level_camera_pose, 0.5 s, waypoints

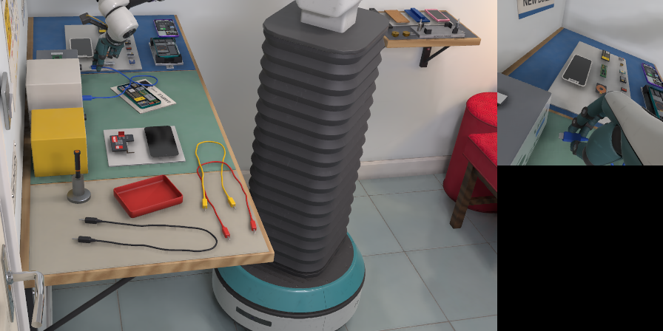R -386 964 1940, -31 95 -5, -17 0 99, 6, tips 12 35 124, 25 53 126, 5 57 125, -11 43 56, -22 42 51. Base. Camera 1020, 5 56 83, 100 -8 0
R403741735469595495483500599006t500500500i500500500m500500500r500500500l500500500 B500500500

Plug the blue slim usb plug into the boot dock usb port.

R404741738469595495485500599000t506525490i495486494m500490495l500500501 B502500505
